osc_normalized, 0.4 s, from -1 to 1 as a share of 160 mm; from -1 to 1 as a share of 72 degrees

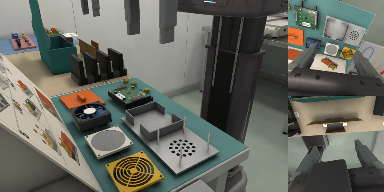R 324 -432 1059, 0 0 -100, 0 -100 0, 94. L 504 199 1086, 0 0 -100, 0 100 0, 94. Base. Camera 792 556 1173, -54 -71 -45, -79 61 -2

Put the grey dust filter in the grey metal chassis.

[-0.004, 0.000, 0.001, 0.000, 0.000, 0.000, -1.00, -0.004, 0.000, 0.002, 0.000, 0.000, 0.000, -1.00, 0.167, 0.139, -0.089]
